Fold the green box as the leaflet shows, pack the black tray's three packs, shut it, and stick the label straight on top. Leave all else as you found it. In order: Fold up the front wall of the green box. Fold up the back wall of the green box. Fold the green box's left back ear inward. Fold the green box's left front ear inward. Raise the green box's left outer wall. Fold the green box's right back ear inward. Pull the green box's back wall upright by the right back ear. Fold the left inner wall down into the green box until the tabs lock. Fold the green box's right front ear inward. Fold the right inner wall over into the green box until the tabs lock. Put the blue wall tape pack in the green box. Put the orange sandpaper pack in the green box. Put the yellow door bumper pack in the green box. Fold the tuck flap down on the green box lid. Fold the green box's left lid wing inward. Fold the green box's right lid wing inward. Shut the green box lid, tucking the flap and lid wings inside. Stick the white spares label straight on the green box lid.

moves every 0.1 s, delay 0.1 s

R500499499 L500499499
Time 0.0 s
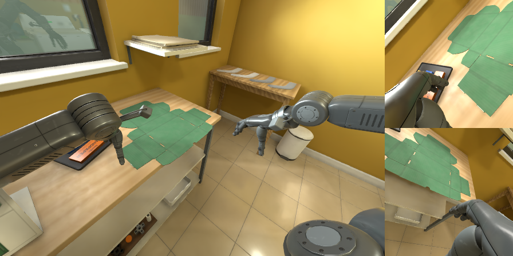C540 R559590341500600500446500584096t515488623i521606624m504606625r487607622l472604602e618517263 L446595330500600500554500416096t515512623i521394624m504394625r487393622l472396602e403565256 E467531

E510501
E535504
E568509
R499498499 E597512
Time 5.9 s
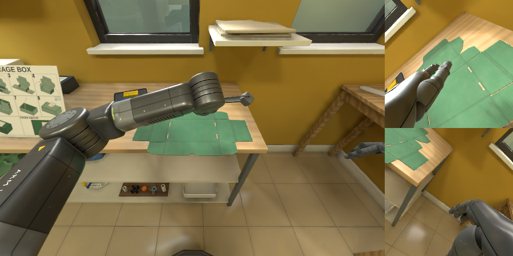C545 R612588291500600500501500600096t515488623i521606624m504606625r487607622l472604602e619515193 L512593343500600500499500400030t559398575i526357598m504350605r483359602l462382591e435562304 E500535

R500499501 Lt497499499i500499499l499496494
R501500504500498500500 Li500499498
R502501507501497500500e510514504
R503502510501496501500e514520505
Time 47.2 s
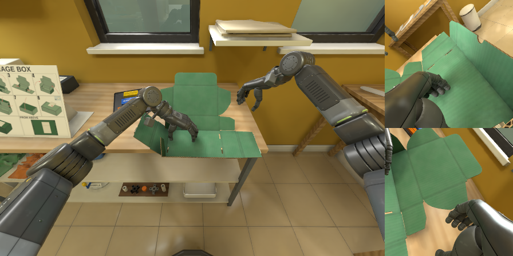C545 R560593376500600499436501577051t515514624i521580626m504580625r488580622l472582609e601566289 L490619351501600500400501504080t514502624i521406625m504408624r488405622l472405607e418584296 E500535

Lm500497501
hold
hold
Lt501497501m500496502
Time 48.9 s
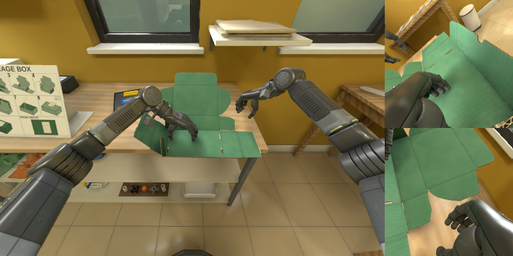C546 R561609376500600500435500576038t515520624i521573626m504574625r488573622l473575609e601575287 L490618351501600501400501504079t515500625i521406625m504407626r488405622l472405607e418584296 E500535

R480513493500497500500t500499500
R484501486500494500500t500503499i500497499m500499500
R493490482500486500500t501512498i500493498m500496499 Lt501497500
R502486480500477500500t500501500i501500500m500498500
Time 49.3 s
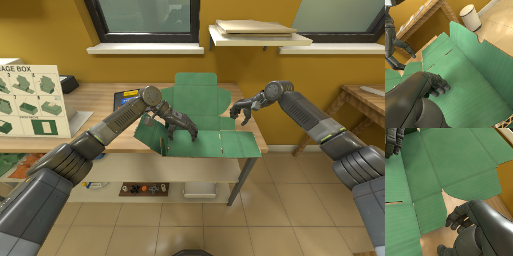C546 R554614373501600500431500573034t515523624i521570625m504573625r488572622l473574609e602578286 L490618351501600501400501504079t515500625i521406625m504407626r488405622l472405607e419584296 E500535

R502486481499470500500t499497501i501502501
R499488481499466500500e494491506 Lm498494501
R490491479500466500500i500502501
R483493477500469500500t500499500i500501500
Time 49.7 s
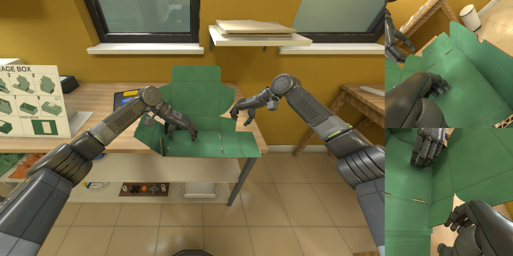C545 R554609365500600500408500539033t515523624i521571626m504571625r488572622l473574609e600575287 L490618351501600501400501504079t515500624i521406625m504407625r488405622l472405607e418584296 E500535

R476497476500476500500
R473499476499483500500 Lm498493500
R470501479500490500500
R469505483500495499500 Lm499493500
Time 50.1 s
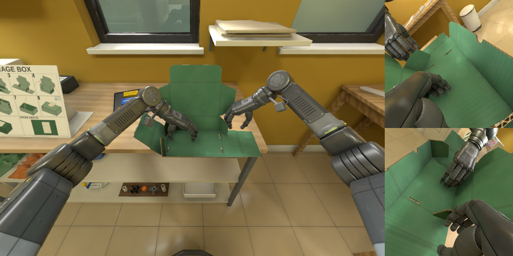C545 R545608356500600500400500509034t515522624i521572626m503571625r488571622l473574609e598577288 L490618351501600501400501504079t515500624i521406625m503407625r488405622l472405607e418584296 E500535

R468507493i500499500m501501501 Lt502497500
R467508501
R470510508 Lm500493501
R475512511r500501500e478500511 Lt502497501
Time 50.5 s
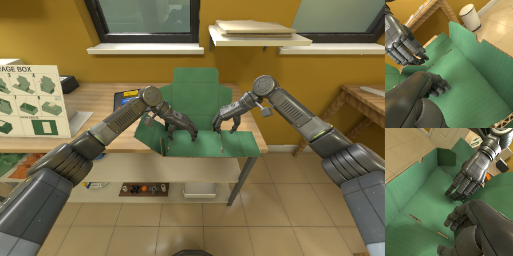C545 R533611354501600500400501507034t515522624i521571626m504572626r488571622l473574609e592579291 L490619351501600501400501504079t515500624i521406625m503406625r488405622l472405607e419584296 E500535

R483510511e482498509
R491506508
R498500502 Lt501498501
R503494498
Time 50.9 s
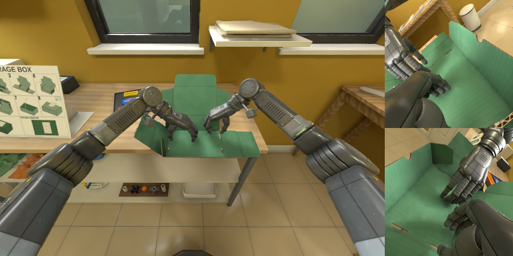C545 R527615358501600500400501507034t515522624i521571626m504572626r488572622l473574609e588579294 L490619351501600501400501504079t515500624i521406625m504405625r488405622l472405607e419584296 E500535

R507484494 Lm500494501
R511476491
R511466491 Lt501499500m500495501
R509458493501499501500 Lt501500500
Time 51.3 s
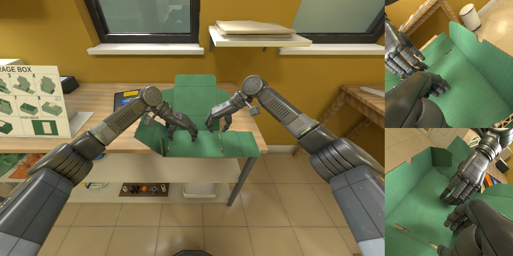C545 R530609355501600501400501507034t515522624i521571626m504572626r488572622l473574609e592576292 L490619351501600501400501504079t515500625i521406625m504406625r488405622l472405607e419584296 E500535

R508460500505496504500 Lt500497500i500502500m500500501
R510472507511493507500 Lt500492500i500505500m500502500
R511486511514492508500 Lm500503500
R510496511514492507500 Lt500493500i500502500m500502500
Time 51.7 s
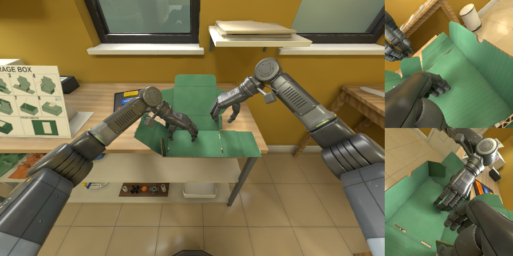C545 R533595357494599511400494500034t515522624i521571626m504572626r488572622l473574609e595573291 L490619351501600501400501504078t515500624i521409625m504406625r488405622l472405607e419584296 E500535

R506501507509494505500 Lt500494501i500500501
R502501503 Lt500496501i500499501m500501501
Lt500498500i500498500
Lt500499500
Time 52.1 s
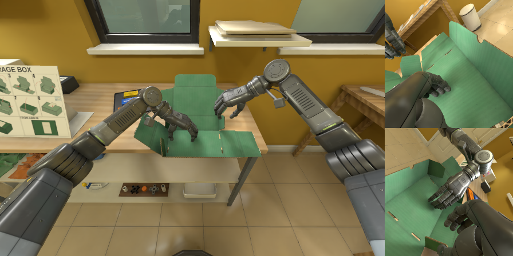C545 R535595360487597520401488493034t515522624i521571626m504572626r488572622l473574609e596575290 L490619351501600500400501504076t515499625i521410626m504407625r488405622l472405607e419584296 E500535

Lm501500500
L500499500500500500500
Li500498500m500499500
L499499499i500499500
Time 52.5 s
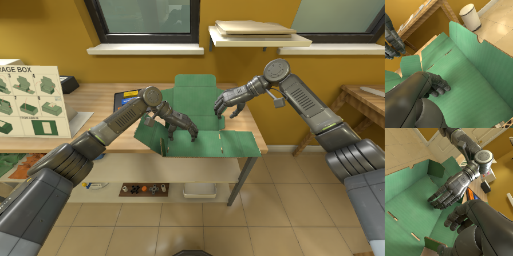C545 R535595360487597520401489493034t515522624i521571626m504572626r488572622l473574609e596575290 L490619351501600500400501504077t515499624i521408625m504407625r488405622l472405607e419584296 E500535

hold
hold
hold
hold
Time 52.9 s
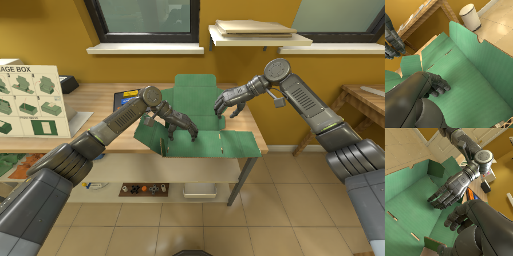C546 R535595359487597520401489493034t515522624i521571626m504572626r488572622l473574609e596575290 L490619350501600500400501504077t515498624i521407626m504406625r488405622l472405607e418584295 E500535

R501512502500498502500t500502500i500497500m500496500r500497500l500497500
R503524503500497504500t500504500i500494500m500494500r500495500l500495500 Lt500501500i500499500
R503530503500497504500t500504500m500494499r500495500l500495500 Lt500503500i500498500m500499501r500499500l500499500
R501526501t500504500i500494499m500494499r500495500l500495500 Lt500504500i500497500m500498501r500498500l500498499
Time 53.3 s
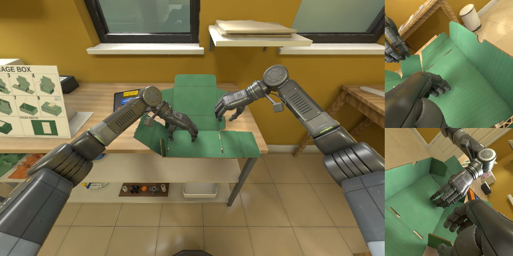C546 R536602360483597520402485490026t515525624i521566626m504566626r488568622l473570609e596579289 L490619350501600500400501504078t515499624i521407626m504406625r488405622l472404607e418584295 E500535

R500518499t500504500i500494500m500494500r500495500l500495500 Lm500498500
R499509498t500504500i500495500r500495500l500495500
R500502499t500504500i500496500m500495500r500495500l500495500 Lm500498500
Rt500504500i500495500m500495500r500495500l500495500 Ll500498499
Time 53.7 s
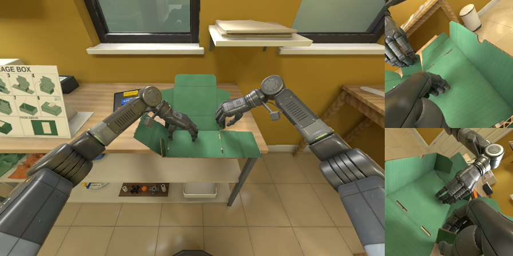C546 R536607360482596520402484489016t515530624i521560625m504560626r488562622l473564609e595582288 L490619350501600500400501504083t515502624i521404626m504404625r488404622l472405607e418584295 E500535

Rt500504500i500495500m500495500r500495500l500495500
R499499499t500504500i500495500m500495500r500495500l500495500
Rt500504500i500494500m500495500r500495500l500495500
Rt500504500i500495500m500495500r500495500l500495500
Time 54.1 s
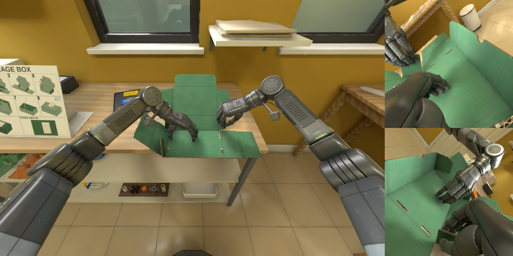C546 R536608361482596520402484489005t515534624i521554626m504554626r488556622l473558609e595582288 L490619350501600500400501504083t515502624i521404626m504404625r488404622l473405607e418584295 E500535

Rt500504500i500496500r500495500l500495500
Rt500505500
R500500497501499500500t500505498i500496498m500498498r500494500l500494500
R499502494502498500500t501515494i499491496m500496497r500497499 L500500499
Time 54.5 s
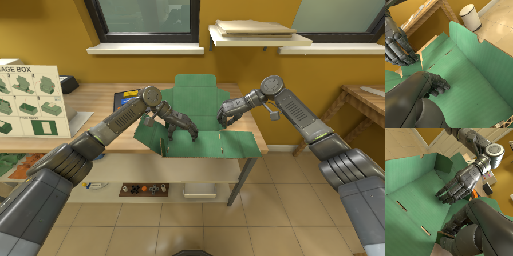C546 R536607360482596520402484489000t515536625i521551626m504552626r487551622l473552609e596582288 L490619350501600500400501504083t515502624i521404626m504404625r488404622l473405607e418584295 E500535

R499505490504496499500t503523490i499487494m500493496r501496498 L499504499
R499507486505494498500t503525489r501495498 L499506498500500501500
R498510484505493497500i498487495r501497499l500499499 L498498498
R498512485505493496500i497487494 L499486498t501500500
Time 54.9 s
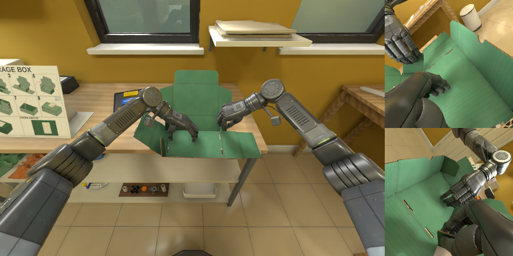C545 R535609357482595525403487482000t515537624i523550625m504550624r488549622l473549609e598584286 L490619351501600501400501504083t514502624i521404626m504404625r488404622l473405607e418585295 E500535

R498512488504494495500r500497499 L499465499
R499511491503495496500t503523490i498485493 L499447499
R499507494 L496441497500499500500
R499505496500499499500 L490441494500497499500e492472504
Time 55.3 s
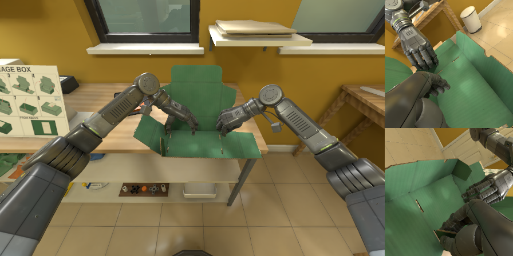C546 R535613353485594530404493474000t517537624i527550625m504549624r487548622l473548608e600586283 L489601350500600500400500504084t515502624i521404626m504404625r488403622l473405607e418577297 E500535

Rt501524490i492485493m500497499r501497499 L478445487500494498500e478477496
R499502498 L465451481500491497500e465484488
L452465479500490493500m500501500
L443481480501490489500
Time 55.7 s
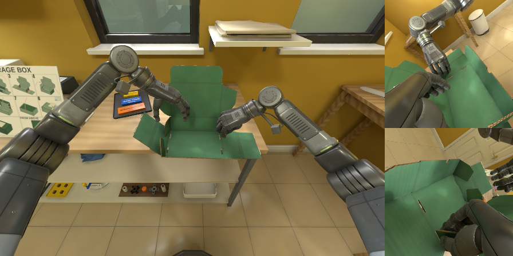C545 R535613353485594530404493474000t516538624i524551626m504550625r488548622l473548608e600586283 L477582344505600501400505493084t515502624i521404626m504404625r488403622l473405607e405570293 E500535

L436497483502490486500
L432507485503491484500
Ri496483492m501496498r501496498 L430512486503492483500e450520442
L430514485503492482500e455515438
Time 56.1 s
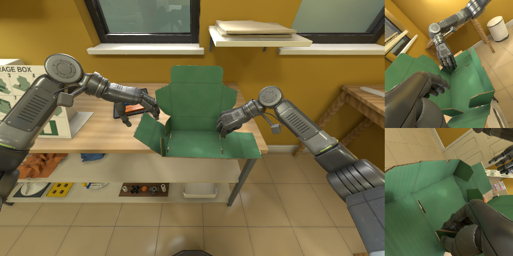C545 R535613353485594530404493474000t516539623i523552626m504550625r488548622l473548608e600586284 L451583338526596507406527481083t515502624i521404626m504404625r488403622l473405607e384579273 E500535

L435516486503492483500e464510440
L442521488503492483500
L456530491504492485500
Rt503522491i501484493 L470539494504491486500
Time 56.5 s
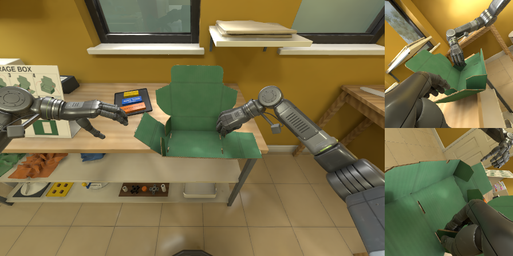C545 R535613353486594529404494473000t515539623i518552626m504550625r488548622l473548608e601586284 L431590334545588514416547474083t515502624i521404626m504404625r488403622l473405607e373581256 E500535

L487542495503489489500
L500542494502488491500
Rt502522491i498483492r500497498 L513533492500489494500
L522523493498490495500e498504483
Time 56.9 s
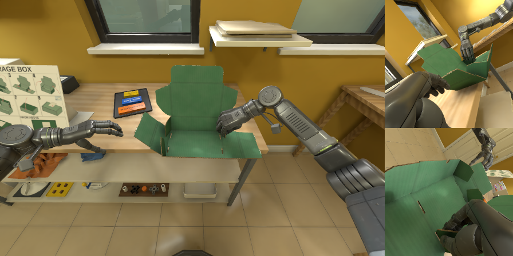C545 R535613353486594529404494474000t516539624i522551626m504550625r488548622l473548608e601586284 L427607333555579526430561463083t515502624i521404626m504404625r488403622l473405607e370588238 E500535

L522513494497492497500e498500490
L518508495497495498500e499499494
Rt500523490i494483492m500497499 L510502497e500500498
L504500498499499500500
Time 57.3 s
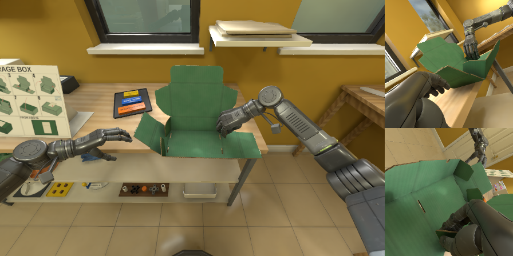C545 R535613353486594530404494474000t517538624i525550625m504550625r487548621l473548608e600586284 L434611331556578528435562455083t515502624i521404626m504404625r488403622l473405607e369588235 E500535

L501499499
hold
hold
hold
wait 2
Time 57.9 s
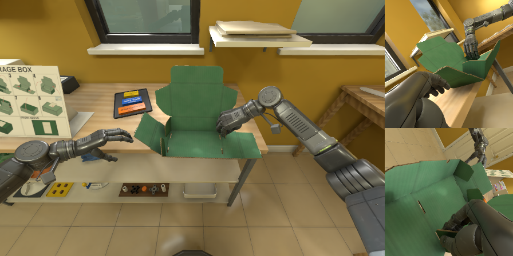C545 R535613353486595529404494474000t516538624i522551626m504550625r487548621l473548608e600586284 L434612331555579528435561455083t515502624i521404626m504404625r488403622l473405607e369588235 E500535

hold
L514493498499497500500
L526487497497495500500
L534484496496493500500
L533485497496493499500
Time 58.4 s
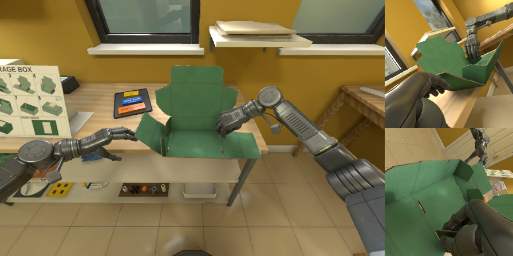C545 R535613353486595529404494474000t516538624i522551626m504550625r487548621l473548608e600586284 L440609331554579528438560450083t515502624i521404626m504404625r488403622l473405607e369586236 E500535

L533485496494491498500
L532486495491490496500
R501501499500501499500 L528487494490490494500e497480512
L525490494491490494500e499488510
